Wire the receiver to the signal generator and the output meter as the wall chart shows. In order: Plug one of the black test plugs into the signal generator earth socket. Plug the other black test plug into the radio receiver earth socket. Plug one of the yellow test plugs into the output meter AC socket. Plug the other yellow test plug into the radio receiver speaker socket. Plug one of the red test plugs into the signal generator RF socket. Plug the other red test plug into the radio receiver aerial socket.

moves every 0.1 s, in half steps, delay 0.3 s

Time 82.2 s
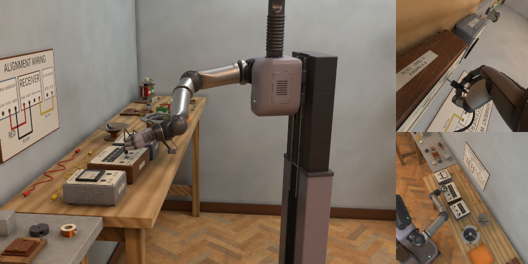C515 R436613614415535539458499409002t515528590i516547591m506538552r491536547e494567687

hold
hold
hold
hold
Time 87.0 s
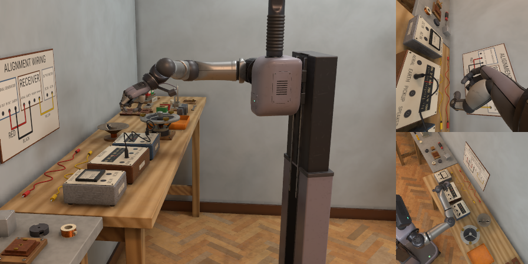C515 R438584631463591518421480442013t514521591i514557591m506537562r492534555e491558710

R482500567497516509500e511514543
R492500534
hold
R501498502500502500500
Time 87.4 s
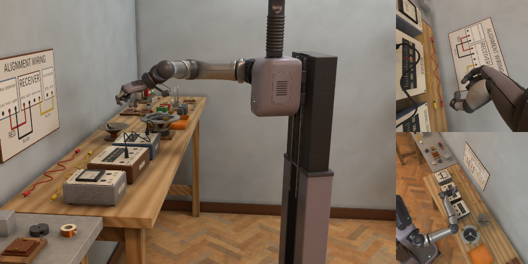C515 R432584650458588521415470457013t514521591i514557591m506537562r492534555e493559723

hold
hold
hold
hold
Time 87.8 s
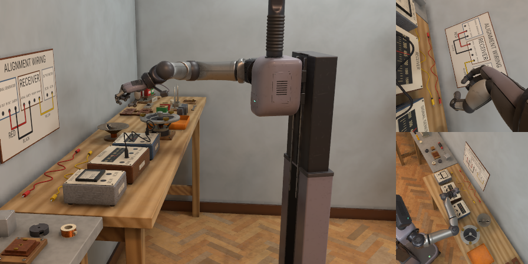C515 R432584651458588521414469458013t514521591i514557591m506537562r492534555e493560724

hold
R502498496
hold
hold
R501500497
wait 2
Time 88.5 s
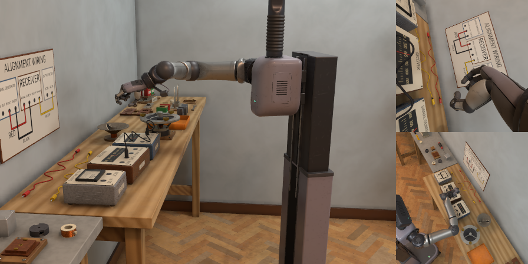C515 R431584651458588521414469459013t514521591i514557591m506537562r492534555e493560723

hold
B502501503
B509503513
B519505528
B530509544
B538512556
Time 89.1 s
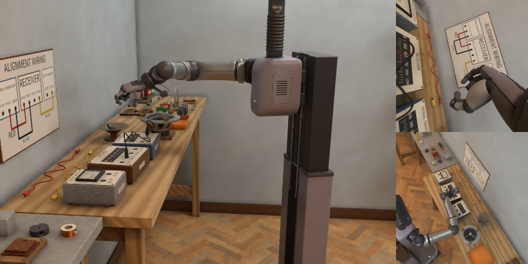C515 R431583649457588520415469458013t514521591i514557591m506537562r492534555e491560721

B545515566
R499500496 B549516573
B551517576
B550517576
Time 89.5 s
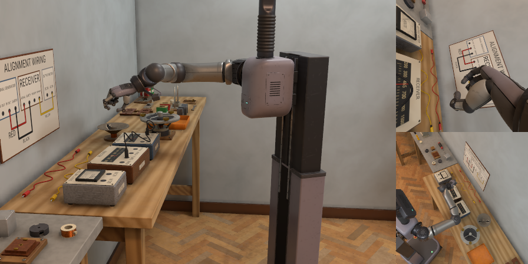C515 R422584618455588514422469445013t514521591i514557591m506537562r492534555e471560700

B548516573
B544515567
B538512558
B530510546
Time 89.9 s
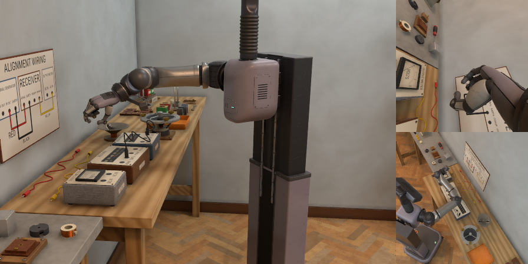C515 R417584573453588504436469430013t514521591i514557591m506537562r492534555e448560664

B521506531
B511503515
hold
hold
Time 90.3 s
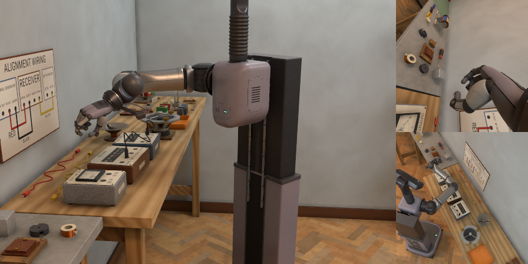C515 R420584544453588498446470421013t514521591i514557591m506537562r492534555e437560638

hold
hold
hold
hold
